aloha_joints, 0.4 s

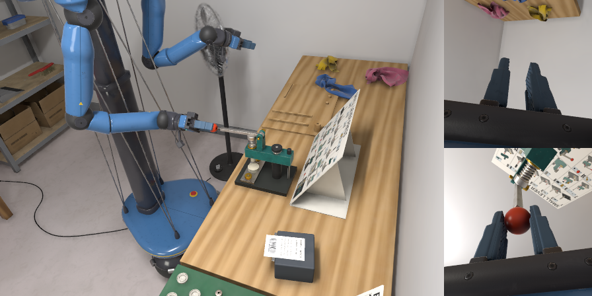R joints -49 -27 101 -105 -52 66, 411 -92 976, 100 -1 3, 3 71 -71, 32. L joints 7 -24 142 -41 -68 40, 392 394 1109, 58 69 -43, -77 64 0, 24. Torso joints 768. Base. Camera 956 -1031 1717, -38 69 -61, 91 41 -10
[0.128, -0.415, 2.483, -0.724, -1.182, 0.696, 0.26, -0.856, -0.468, 1.765, -1.832, -0.905, 1.160, 0.34, 0.768, 0.000, 0.000, 0.000]

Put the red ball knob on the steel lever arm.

[0.128, -0.416, 2.483, -0.724, -1.182, 0.696, 0.26, -0.823, -0.458, 1.757, -1.846, -0.873, 1.170, 0.00, 0.768, 0.000, 0.000, 0.000]
